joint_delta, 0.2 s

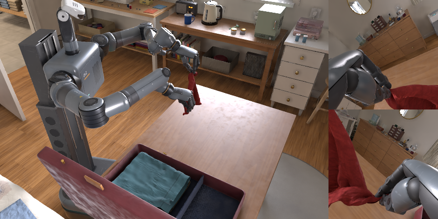R joints 85 60 -72 105 -128 60 -103, 616 -31 248, 25 17 -95, 97 1 25, 0, tips 12 46 121, 24 48 124, 6 53 128, -13 48 121. L joints 72 65 -54 121 48 -82 72, 617 116 361, 26 0 -96, -96 0 -26, 0, tips 16 -39 124, 24 -51 125, 6 -45 124, -13 -47 121. Torso joints 608. Base. Camera 727 -1081 1054, -17 77 -62, 98 20 -2

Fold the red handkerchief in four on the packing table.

R499468494490477510522500t509527486i498481490m500484491r500501500 L521486506489514481496500t504480492i499515494m500504498r500500500
